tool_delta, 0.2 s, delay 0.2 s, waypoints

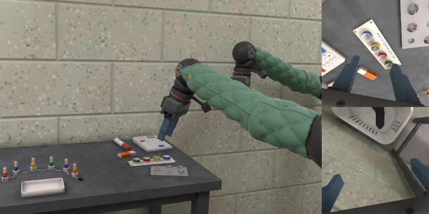R 318 228 1339, 0 100 0, -42 0 -91, 110. L 24 275 1054, -31 94 14, -41 0 -91, 50. Camera 1191, 1 18 98, 100 -3 0

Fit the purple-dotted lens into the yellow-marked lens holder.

R499499500 L502500497500500501500
